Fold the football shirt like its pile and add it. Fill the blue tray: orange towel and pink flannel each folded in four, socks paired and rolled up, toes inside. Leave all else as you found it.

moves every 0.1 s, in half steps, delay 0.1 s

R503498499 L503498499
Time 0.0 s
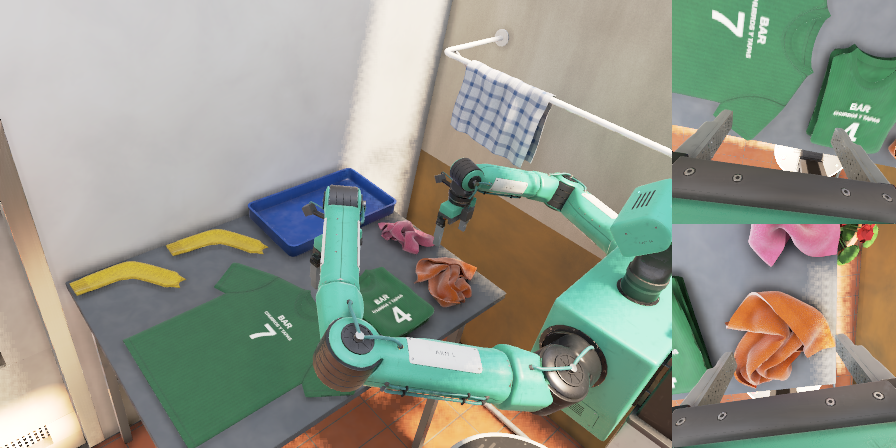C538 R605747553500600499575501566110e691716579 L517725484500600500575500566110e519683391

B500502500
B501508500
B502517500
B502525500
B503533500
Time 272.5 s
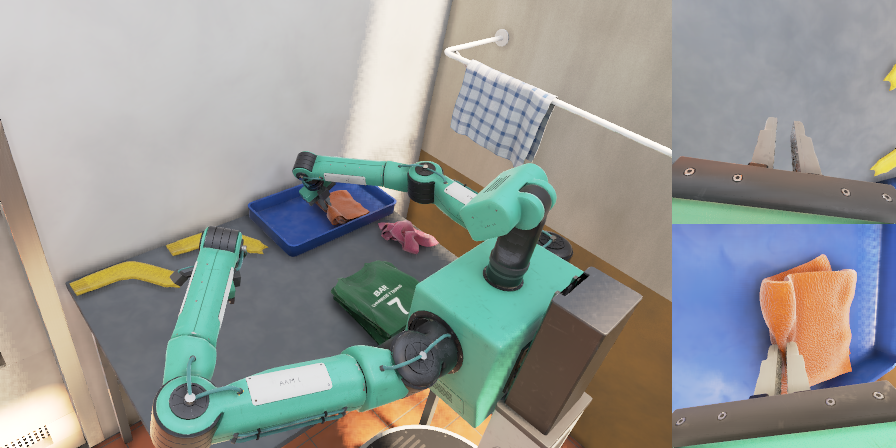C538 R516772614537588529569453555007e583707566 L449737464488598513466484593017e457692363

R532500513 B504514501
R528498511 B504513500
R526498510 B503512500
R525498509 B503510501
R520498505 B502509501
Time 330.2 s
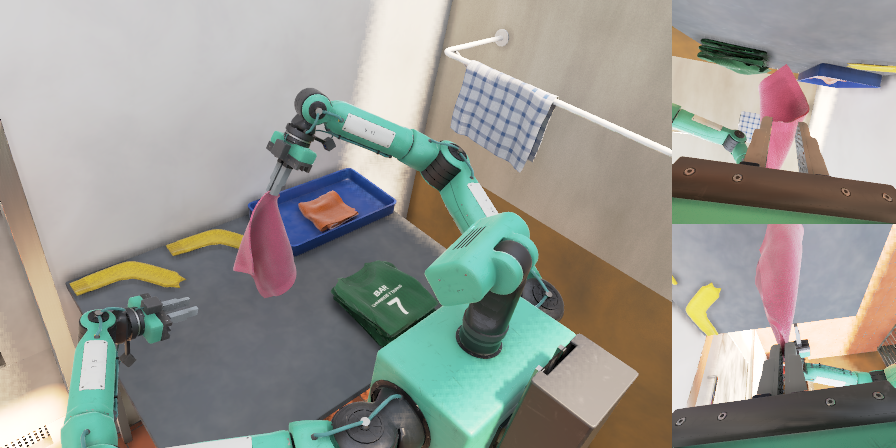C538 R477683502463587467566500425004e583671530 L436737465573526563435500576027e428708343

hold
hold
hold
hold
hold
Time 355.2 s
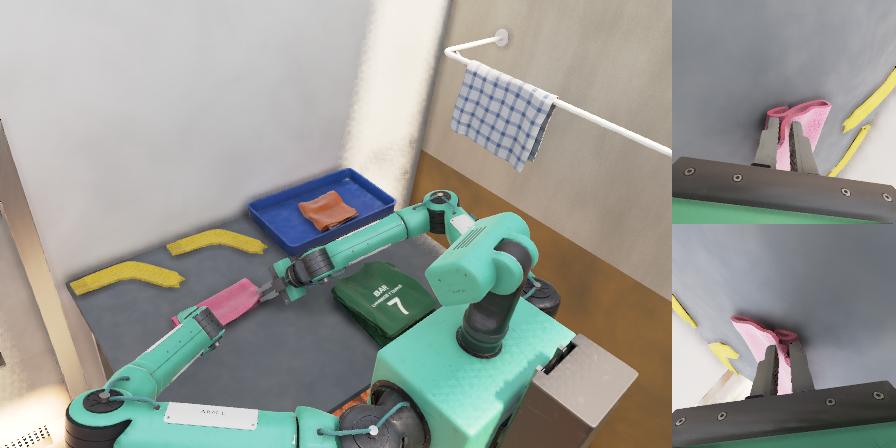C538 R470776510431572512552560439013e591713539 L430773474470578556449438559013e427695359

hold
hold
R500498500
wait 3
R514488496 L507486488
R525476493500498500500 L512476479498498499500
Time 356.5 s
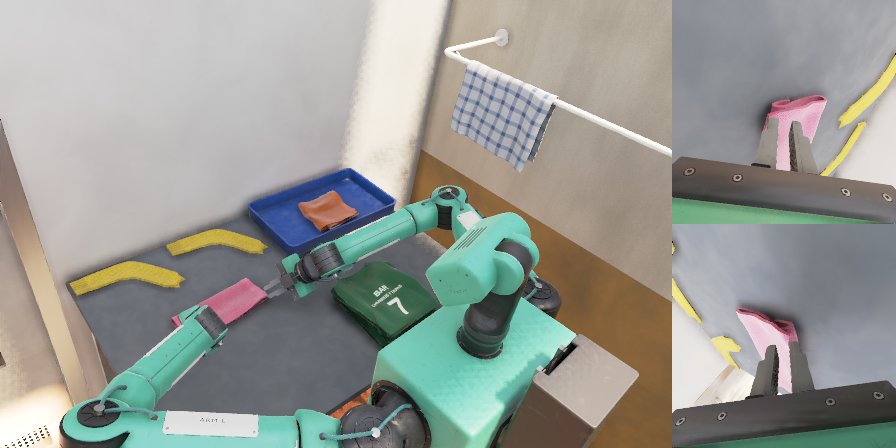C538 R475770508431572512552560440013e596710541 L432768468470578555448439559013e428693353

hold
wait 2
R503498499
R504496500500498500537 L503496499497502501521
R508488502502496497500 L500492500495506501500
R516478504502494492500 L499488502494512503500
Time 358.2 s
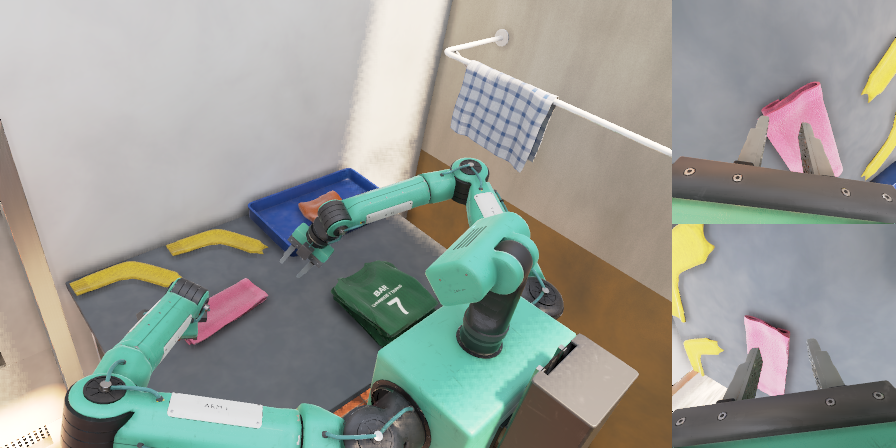C538 R491753516454588505580544459050e604688541 L429762470484590540488458590034e429685359

R541474526504488481500 L494494506484528504500
R541476526505486482500 L496496507484528504500
R542478526506484485500 L496498507487528502500
R543478529505480487500e523488499 L497500505491530500500
R547480531503480486500e528488500 L497502505492530498500
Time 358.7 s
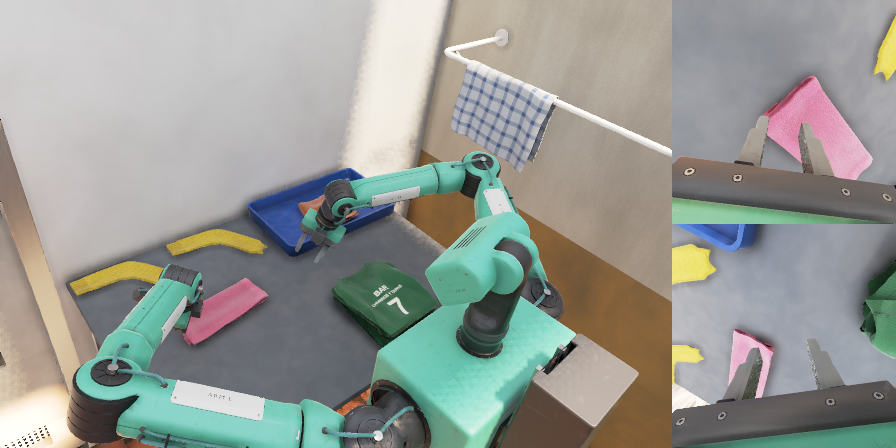C538 R502746524469595505591532474050e612682541 L427761472491595530517472594034e429684366

R547480534503480486500 L496502507492530498500
R549482535505480487500 L498504508492530498500
R553482537505480487500 L498506508493532496500e500508528
R554482538505478487500 L497506510493532496500
R555484541505478487500 L497506510492530498500
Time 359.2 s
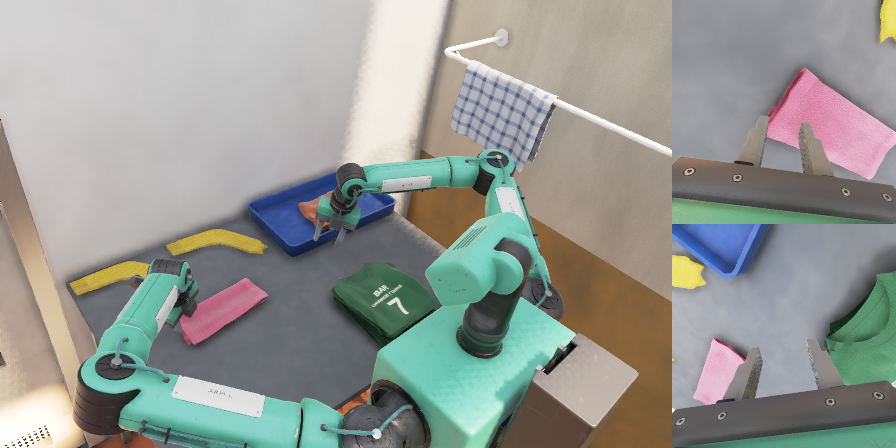C538 R514742533479598504597522492050e619681541 L426763474501597525541477588034e429686370

R557486542505480487500 L500510509492530498500
R556486543505480487500e527494497 L499512511492530498500
R553488540505482487500 L499510511492528498500
R547490534504484489500 L499510506494524499500
R537494528502488492500 L500508504497518498500
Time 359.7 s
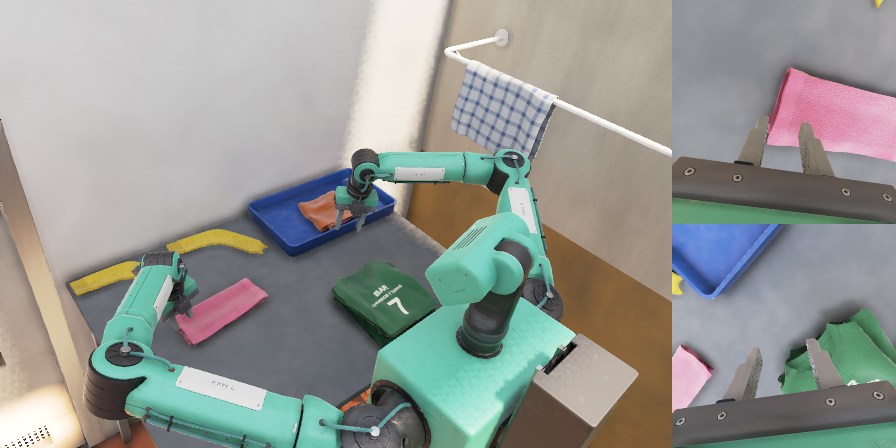C538 R529738545490599506599510513050e628680540 L425766477510598515564482575034e429689378

R526496519501492494500 L500506504497512498500
R516498509502496497500
L501498498500502500500
L501498498
hold
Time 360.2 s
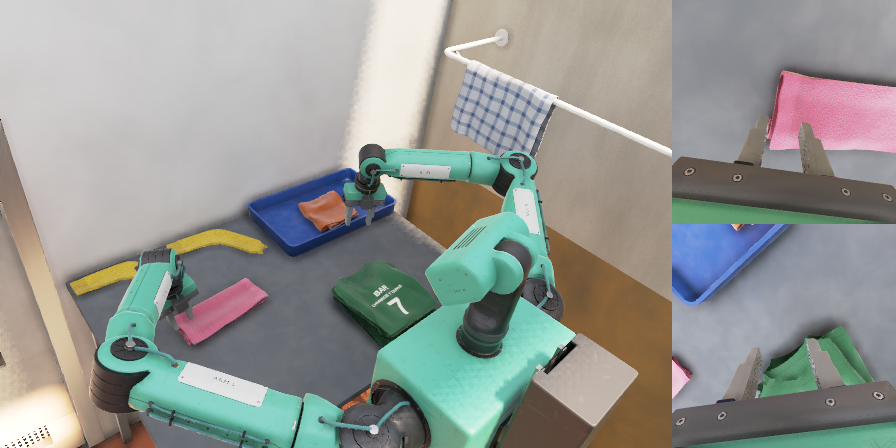C538 R535738550494600507598505520050e632680540 L425767478513599512571483568034e429691381

hold
R500498500
hold
hold
hold
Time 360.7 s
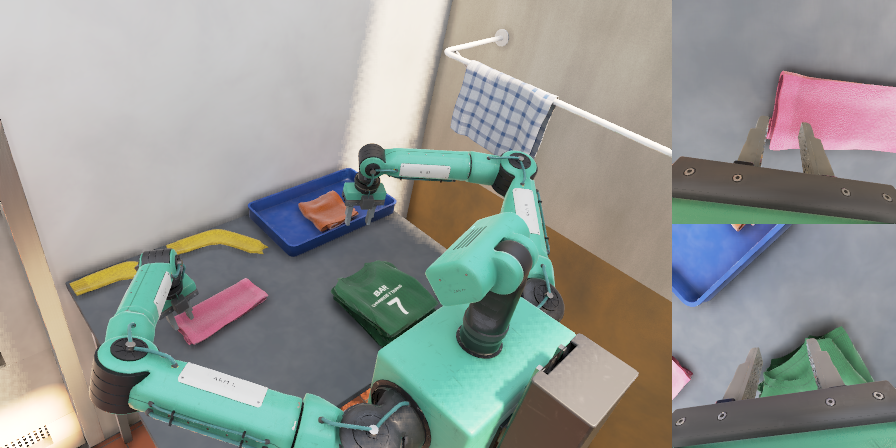C538 R535737550494600507598505519050e632680540 L425767479512599512571483568034e429691381

R500498496 L499498497
hold
R501498498
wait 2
L501500498
L503504499
L503508502
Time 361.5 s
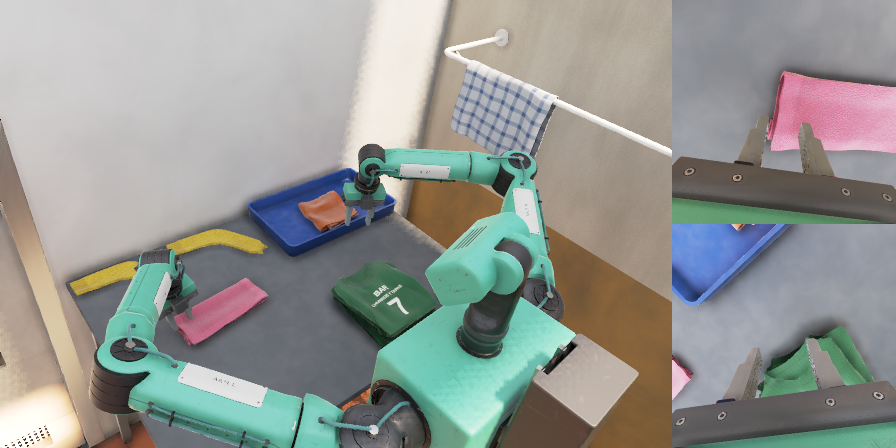C538 R535737550494600507598505519050e632680540 L425768478512599512571483568034e429691381

L503510502
L502510501500502500500
L502510501
L502508501
L503508499
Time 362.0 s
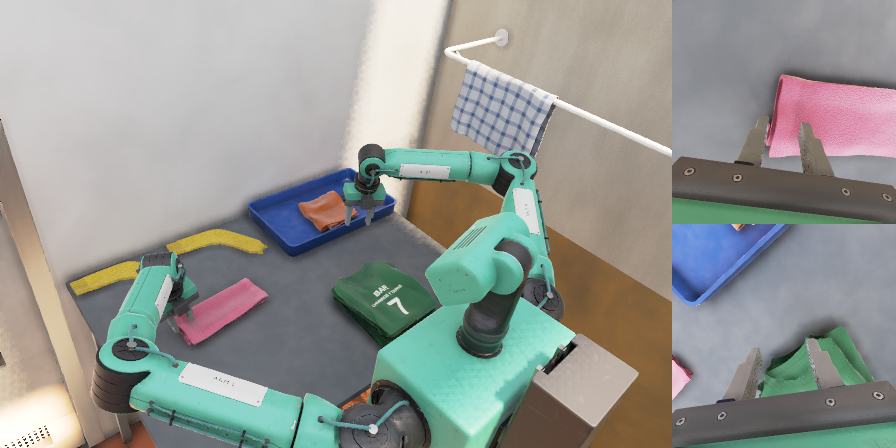C538 R535737550494600507598505519050e632680540 L425771479513599512571483568034e429693383

L503508499
L503510499
L500510500
L500510500
L501510498
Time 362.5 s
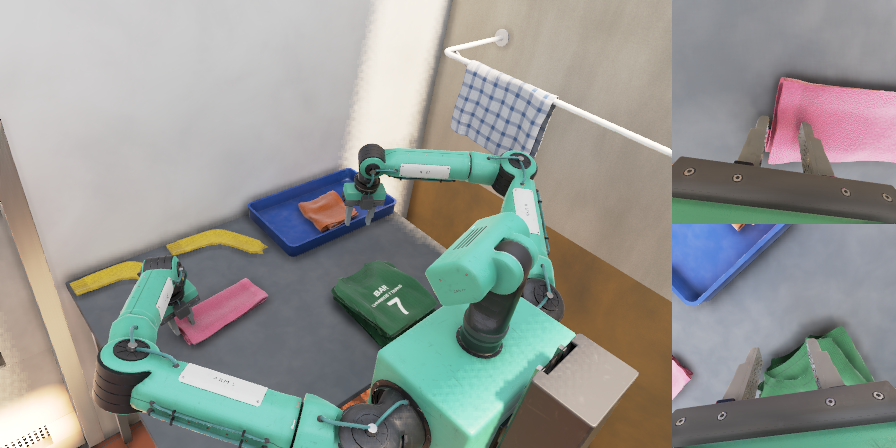C538 R535737550494600507598505519050e632680540 L425774480513598512571483568034e429695384

L501508498
L501508498e502500508
L501510498
L501510498
L501510498
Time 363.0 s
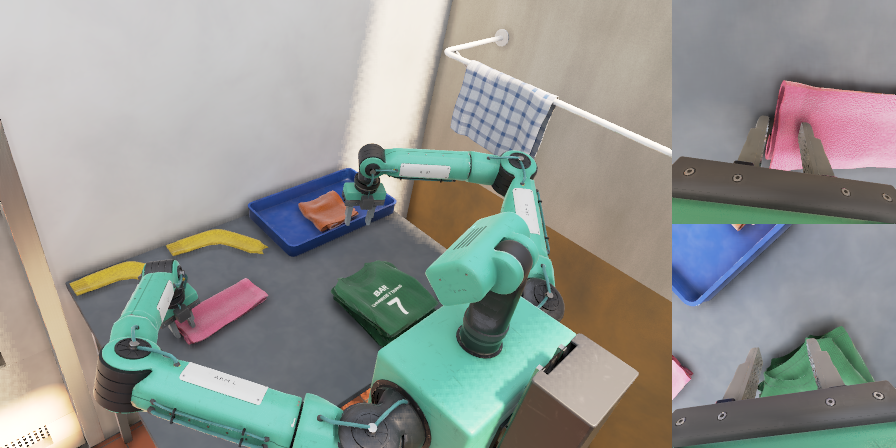C538 R535737550494600507598505519050e632680540 L425777480513599512571483568034e429695384

L501510498
L501498498
hold
hold
hold
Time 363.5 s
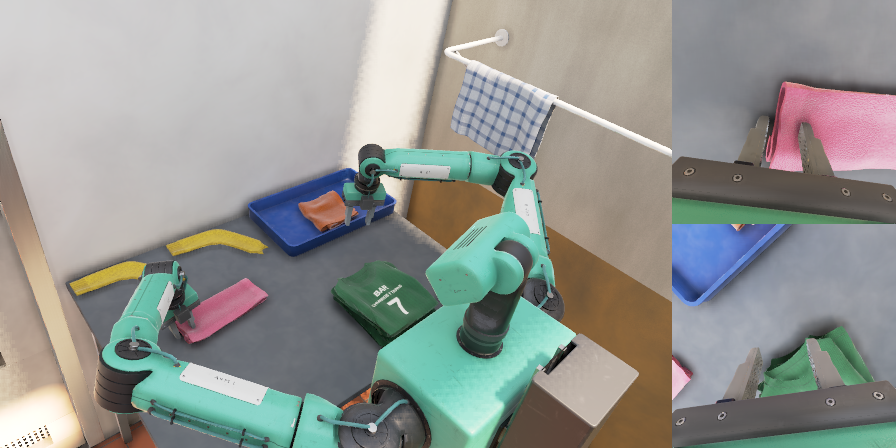C538 R535738550494600507598505519050e632680540 L425777480513598512571483568034e429695384

hold
hold
L501500498500500500484
hold
L501500498499502502500
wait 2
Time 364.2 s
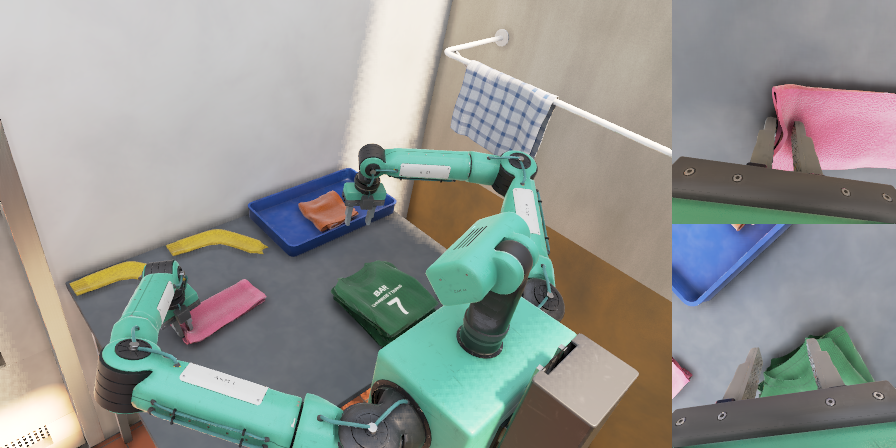C538 R535737550494600507598505519050e632680540 L425777480513599512572483567018e429695384

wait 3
L499500497500500500491
L499500497500500500491
L499502497500500500495
L501502498500500500495
hold
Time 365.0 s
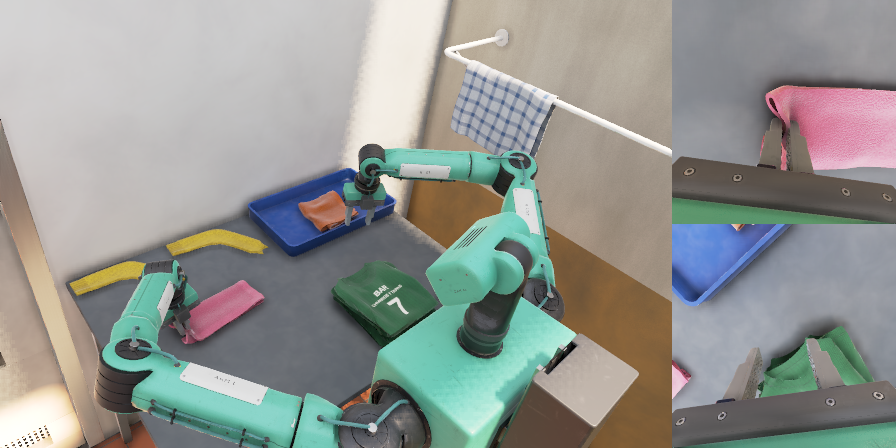C538 R535737550494600507598505519050e632680540 L425777480513598512572483567006e429695384

hold
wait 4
L503492499498498503500
L506478501496498507500
L509464505493500508500
L513454510491500508500
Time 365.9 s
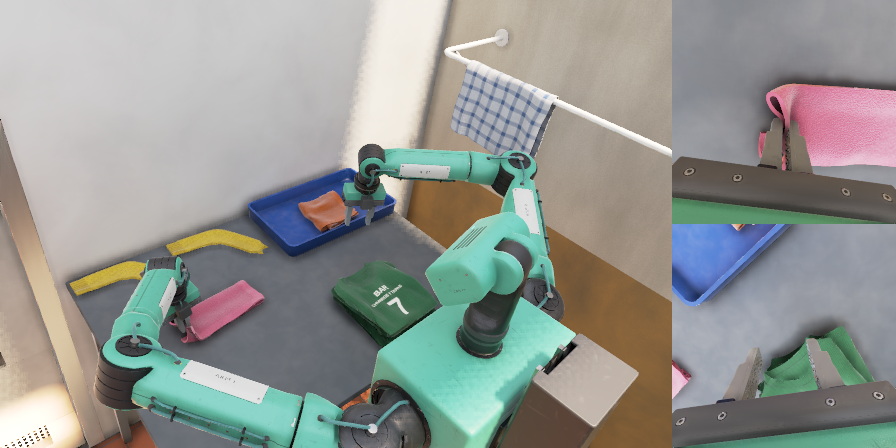C538 R535737550494600507598505519050e632680540 L426773480509599509572487568005e430692386

L517450514489498512500
L519452515488498514500
L521456519487500515500
L526458524485498514500
L527464525484498516500e533466563
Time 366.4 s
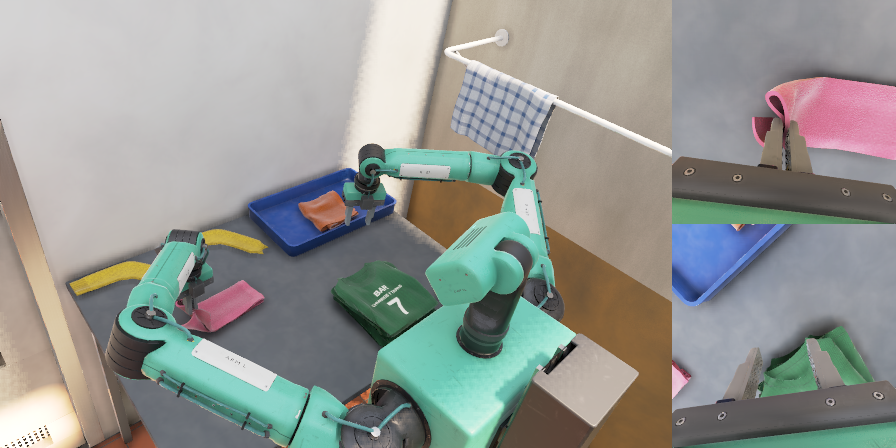C538 R535737550494600507598505519050e632680540 L430762485498600499572503569005e434685393

L528468528486498517500
L530474528486500517500
L531480527484500516500
L532482529484500516500
L534484533483500518500
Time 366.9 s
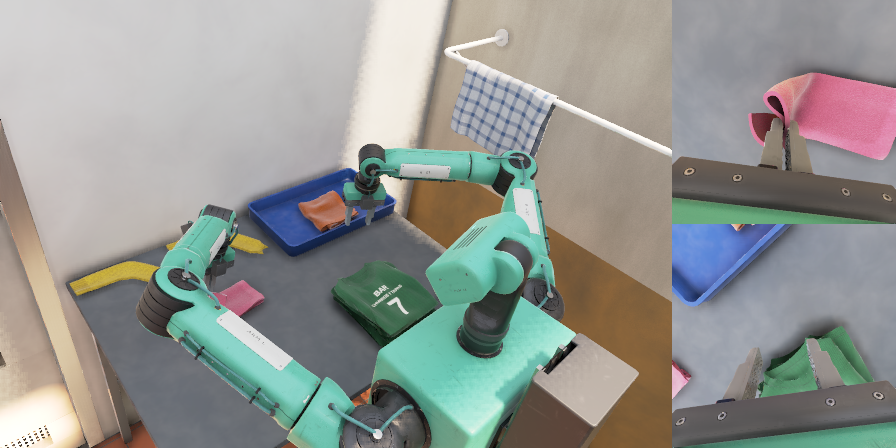C538 R535737550494600507598505519050e632680540 L439755493483597484569524568005e443677409

L534490533483500518500
L533496530484500516500
L533504528487500515500
L533510528487500515500
L532518529487500515500
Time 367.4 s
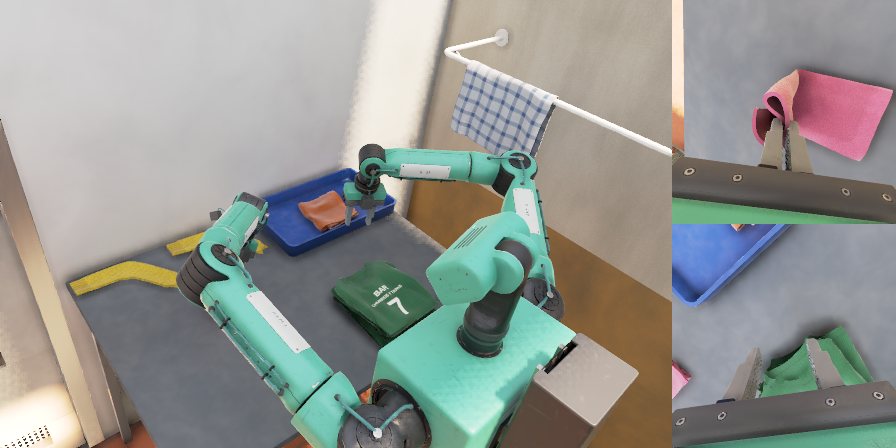C538 R535737550494600507598505519050e632680540 L448754502469590470564544563005e456677427

L532522529487500515500
L529526526488500514500
L527524525488500514500
L523524520489502512500
L521522516490502510500
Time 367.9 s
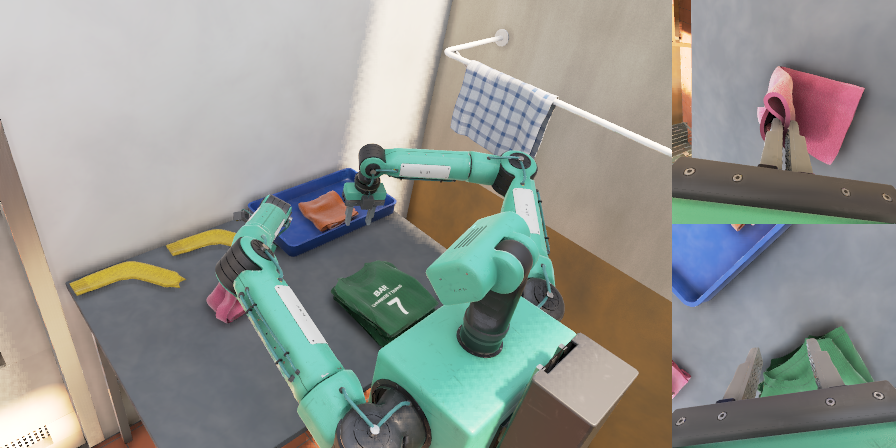C538 R535737550494600507598505519050e632680540 L456761511458581459557559557005e471686443

L514518512493500508500
L511516509497500505500
L503506502498500503500
hold
L500498496
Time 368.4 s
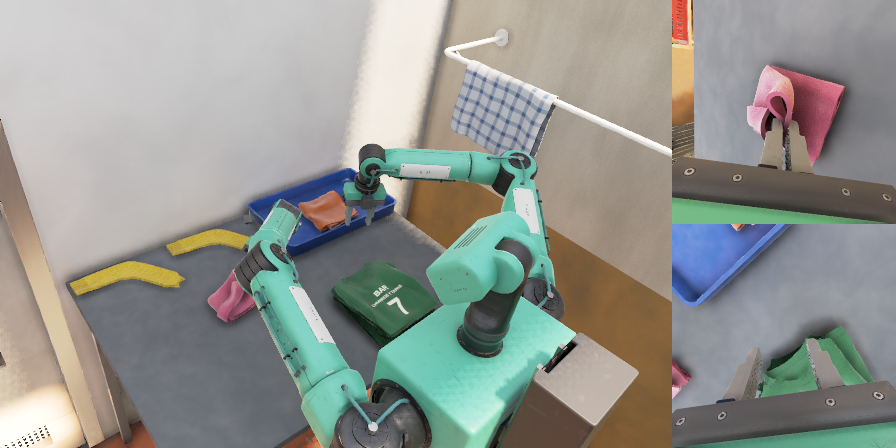C538 R535737550494600507598505519050e632680540 L459765514453576455554565554005e479693449

hold
hold
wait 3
L499498495
hold
hold
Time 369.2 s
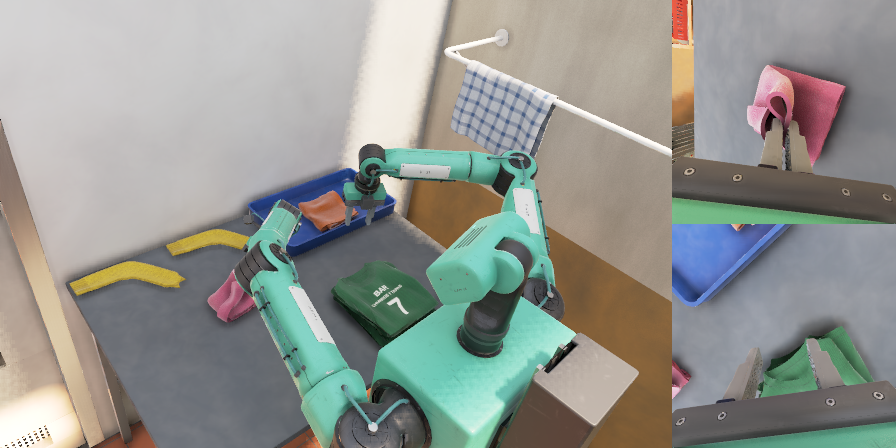C538 R535737550494600507598505519050e632680540 L459765513453576455554565554005e479693449

hold
L503502499497500501500
L506506501
L509512505498500503500
L510514506497500505500
L512516507495502504500
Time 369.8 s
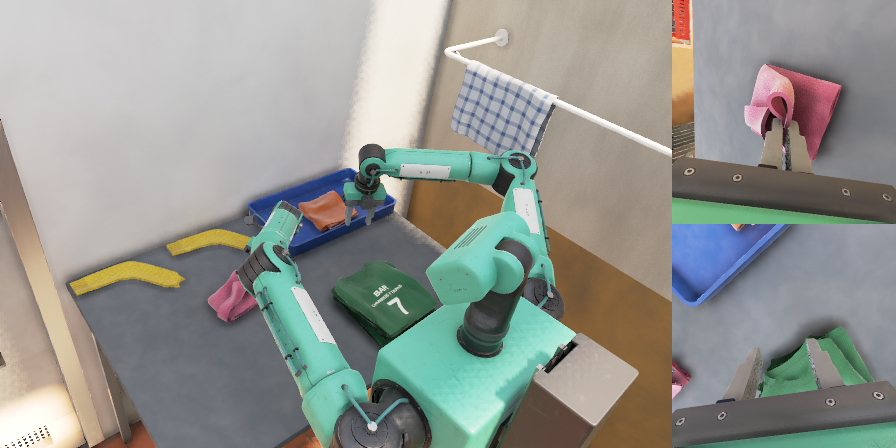C538 R535737550494600507598505519050e632680540 L460767515452575454553567552005e482697452

L512514507495502504500e528542516
L508510502
L505506499499500502500
L504502498
hold
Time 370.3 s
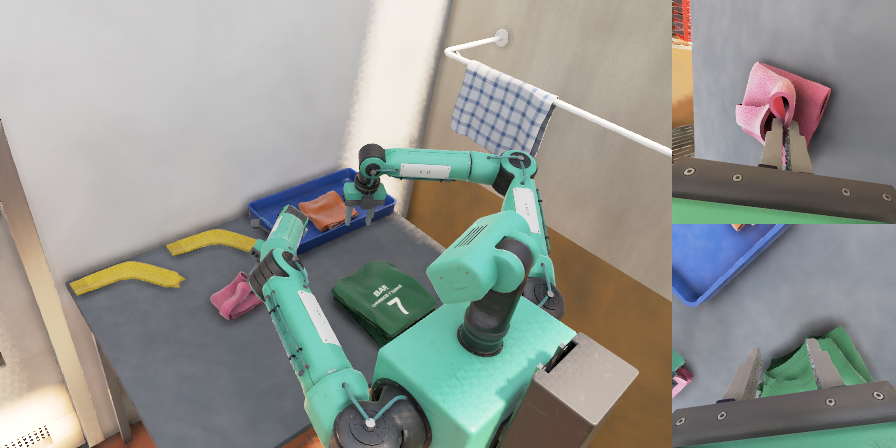C538 R535738550494600507598505519050e632680540 L462771516450572452552569550005e486702454

hold
hold
L492484491503500495500
L485468482508500491500
L479452476512500486500
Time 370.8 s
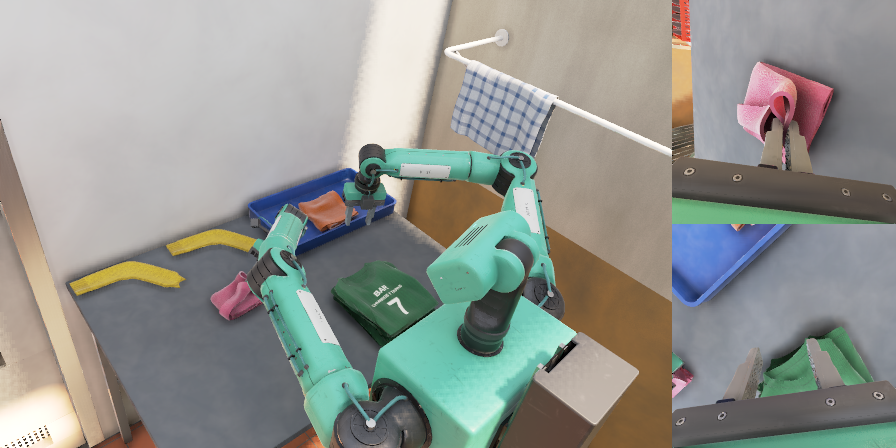C538 R535738550494600507598505519050e632680540 L461768515453575454554566552005e481698451

L476444470516498484500
L474438469518498480500
L472438468518500480500
L472440468514500483500
L470442467514500483500
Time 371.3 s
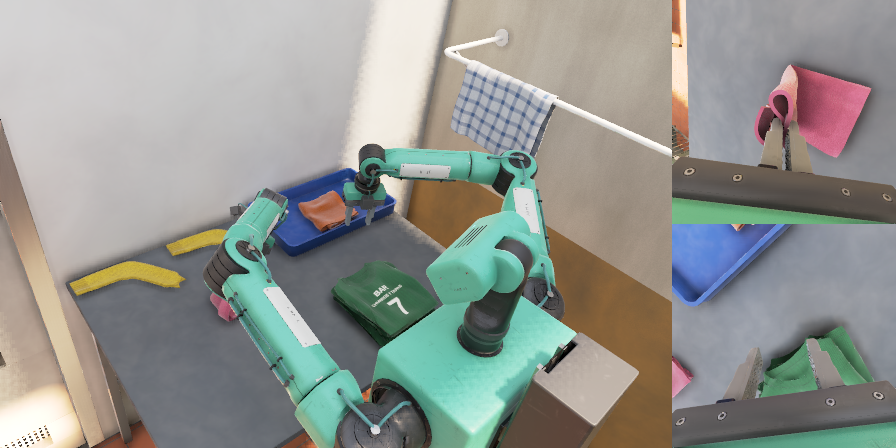C538 R535737550494600507598505519050e632680540 L454752508466588466563548561005e463681435

L469442469516500484500
L466440467516498484500
L467442465514498483500
L467444465513500485500
L467442465514500487500e469478441
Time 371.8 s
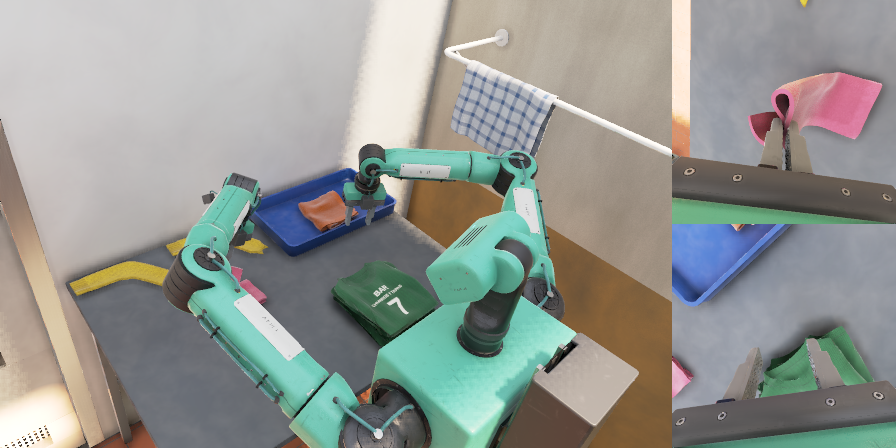C538 R535737550494600507598505519050e632680540 L444736499479596480569529566005e449673417

L468444463512500486500e473480443
L466444462512500486500e473486446
L466444462512500486500
L463446463511500488500
L465446464511498488500
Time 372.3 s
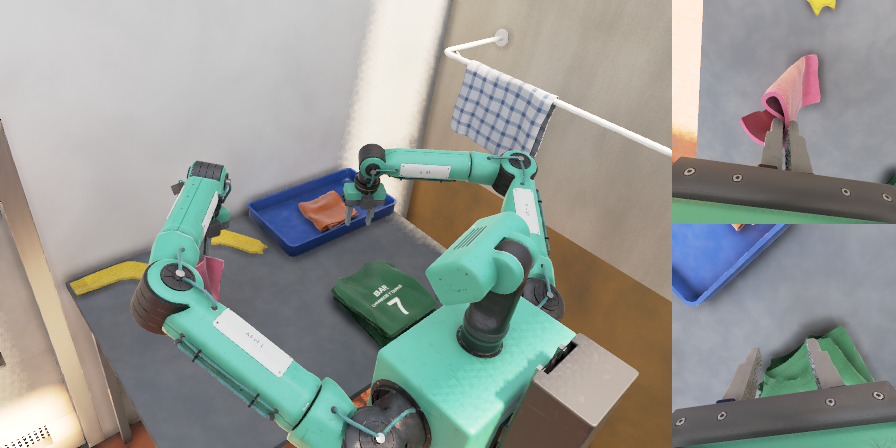C538 R535737550494600507598505519050e632680540 L436723490490599490571514569005e443668403

L469452466510498490500
L472458468510500490500
L478466474507500492500
L484476479506500494500
L494486490
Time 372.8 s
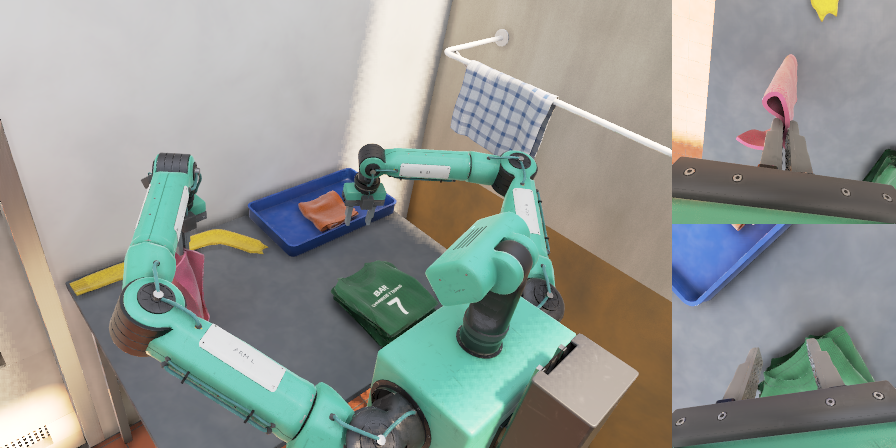C538 R535737550494600507598505519050e632680540 L428712483499600498572502570005e439667391

hold
hold
hold
hold
hold
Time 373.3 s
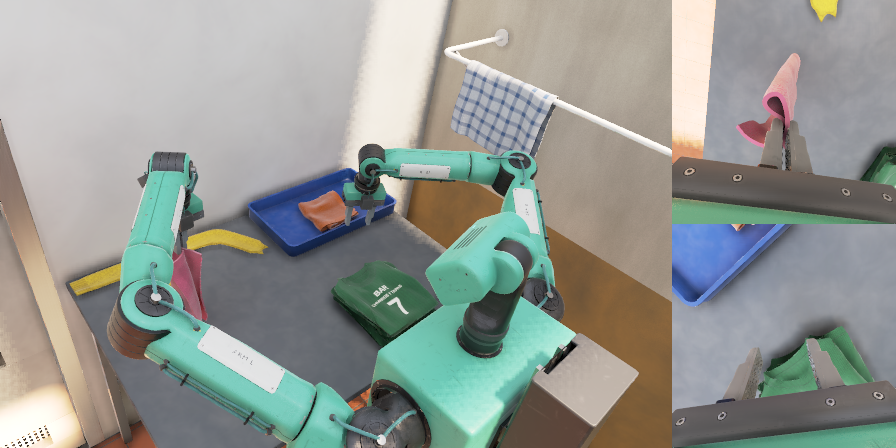C538 R535737550494600507598505519050e632680540 L428711482500600499572501570005e438667390

hold
hold
hold
L503498499
hold
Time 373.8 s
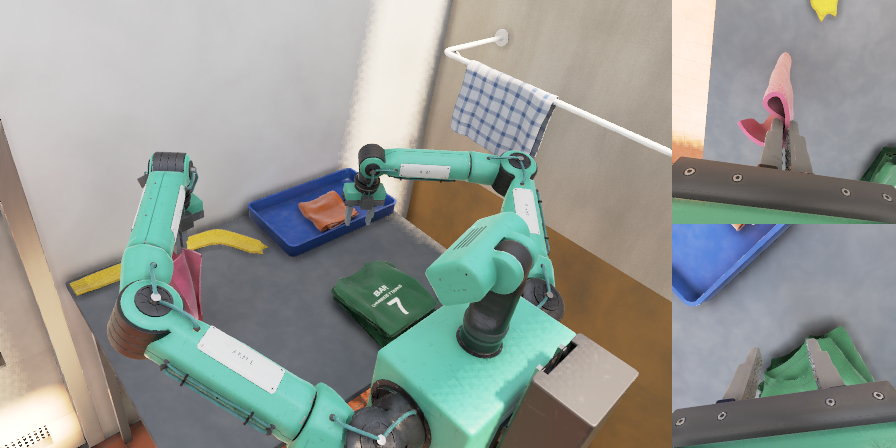C538 R535737550494600507598505519050e632680540 L428711482500600499572501570005e438667390

hold
hold
hold
hold
hold
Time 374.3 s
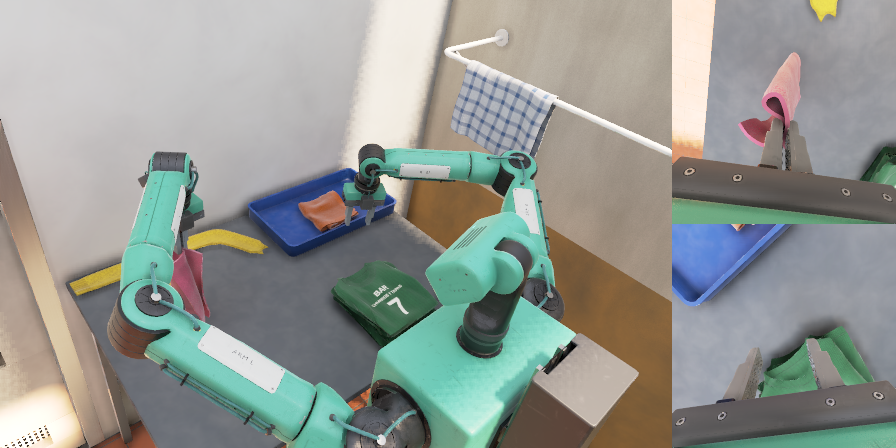C538 R535737550494600507598505519050e632680540 L428711482500600499572501570005e438667390

hold
hold
hold
hold
hold
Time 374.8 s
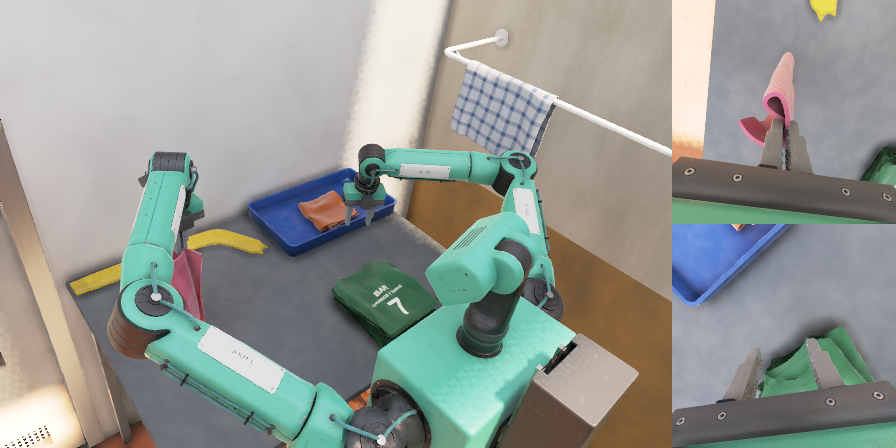C538 R535737550494600507598505519050e632680540 L428711482500600499572501570005e438667390

hold
hold
hold
hold
hold
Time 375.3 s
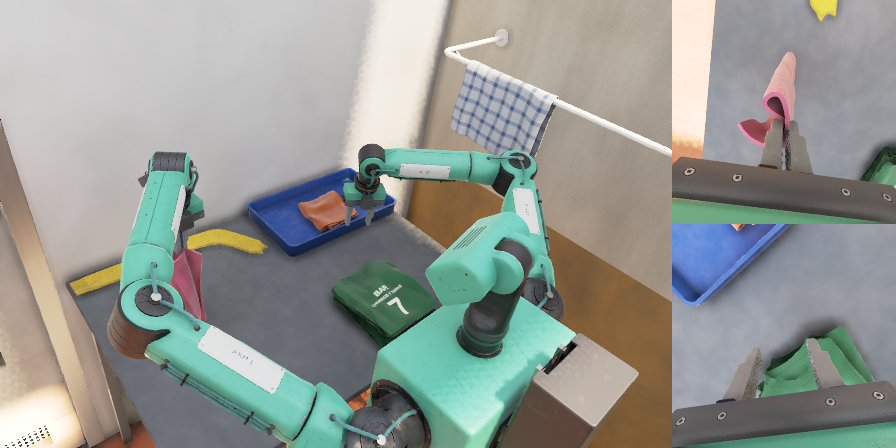C538 R535737550494600507598505519050e632680540 L428711482500600499572501570005e438667390

hold
hold
hold
hold
hold
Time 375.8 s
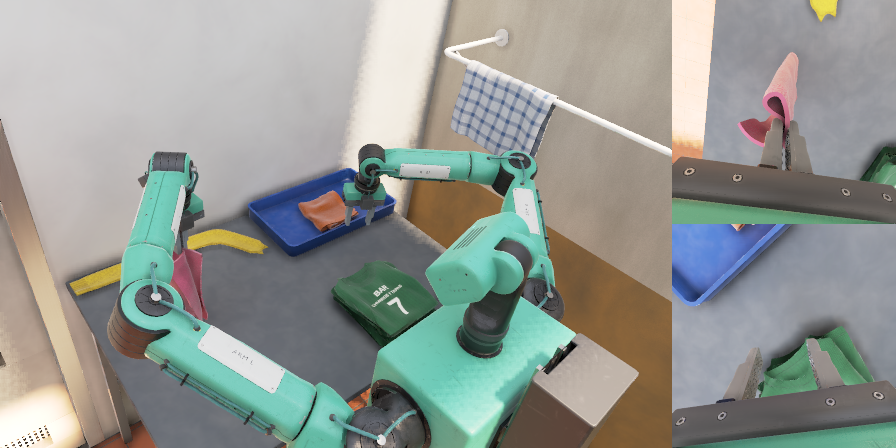C538 R535737550494600507598505519050e632680540 L428711482500600499572501570005e438667390

L499500497
L489500487
L478498474501502498500
L467498461501504498500e491502472
L459498451
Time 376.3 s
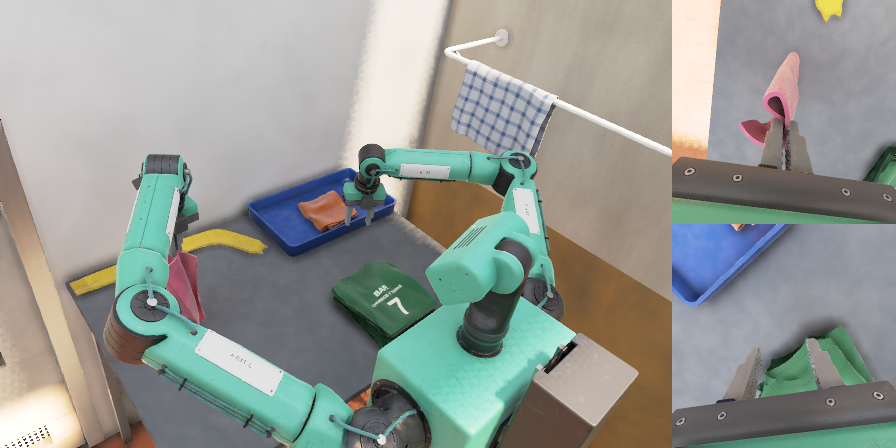C538 R535737550494600507598505519050e632680540 L423711478500600499573500569005e437667385

L455498449502504501500
L454500451
L453500453500504500500
L454502455501504498500
L452512454
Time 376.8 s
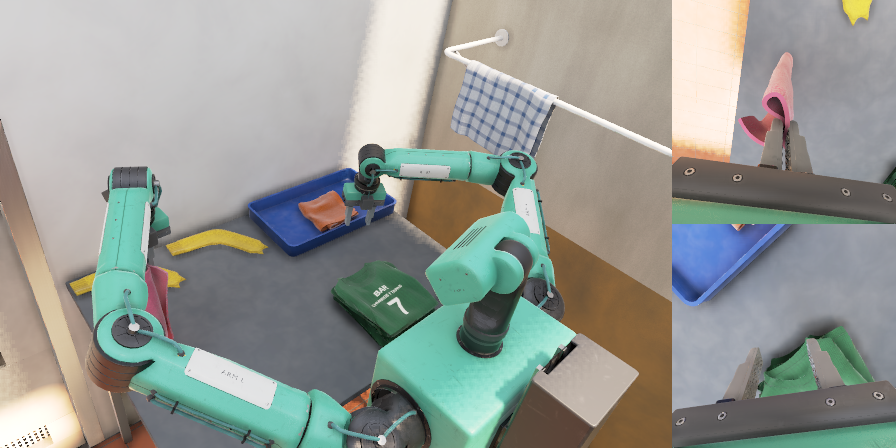C538 R535737550494600507598505519050e632680540 L411711466500600500575500566005e434670377

L456522456499502502500
L481530480498500503500e497508494
L510534506494500506500
L534536526493500508500
L545538535492500509500
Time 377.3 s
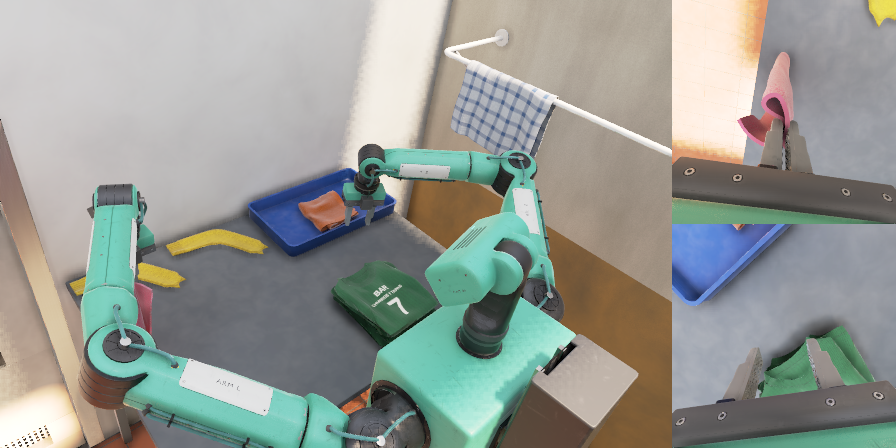C538 R535737550494600507598505519050e632680540 L406719461498600497575503566005e432672372

L544536536492502509500
L542534535492502509500
L541532533491500511500
L541530533491500511500
L541532533491500511500
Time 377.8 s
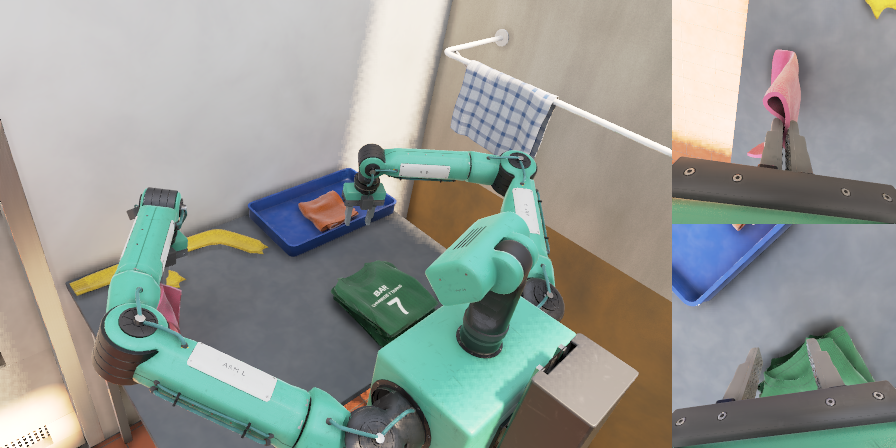C538 R535737550494600507598505519050e632680540 L419730472487599489574517565005e435673385

L542534531491500511500e517498558
L539536532491500511500
L539534532491500511500
L538536531490500510500
L536536530490500510500
